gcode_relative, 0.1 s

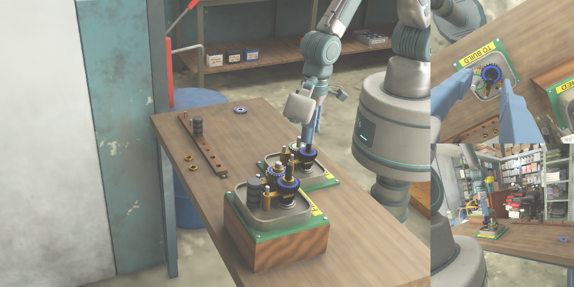R 456 266 946, 5 7 -100, 53 84 9, 56. Base. Camera 846 1301 1567, -11 -85 -51, -99 13 0

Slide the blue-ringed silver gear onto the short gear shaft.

G91 G1 X5.5 Y-21.9 Z6.3 A0.0 B-0.1 C-1.4 S56.9
